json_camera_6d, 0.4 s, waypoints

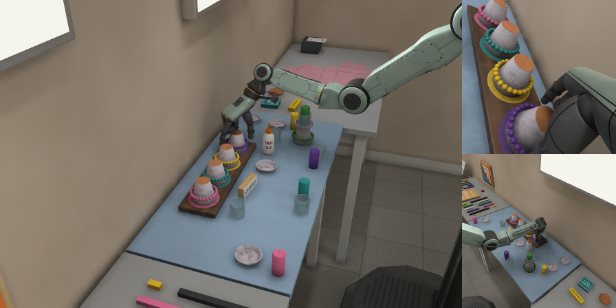R 21 -59 1653, 0 86 52, -90 22 -37, 70, tips 19 -4 148, 19 117 150, 8 53 79, -13 50 72. Base. Camera 1699, -1 -85 -52
{"arm": {"position": [0.021, -0.059, 1.653], "rotation": [0.427, 0.468, -0.773, -0.904, 0.219, -0.367], "gripper": 0.070, "thumb": [0.019, -0.004, 0.148], "index": [0.019, 0.117, 0.150], "middle": [0.008, 0.053, 0.079], "ring": [-0.013, 0.050, 0.072]}, "base": [0.000, 0.000, 0.000]}

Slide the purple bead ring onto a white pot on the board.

{"arm": {"position": [0.021, -0.085, 1.636], "rotation": [0.428, 0.467, -0.774, -0.904, 0.221, -0.366], "gripper": 0.070, "thumb": [0.019, -0.004, 0.149], "index": [0.019, 0.118, 0.150], "middle": [0.008, 0.052, 0.092], "ring": [-0.013, 0.048, 0.079]}, "base": [0.000, 0.000, 0.000]}
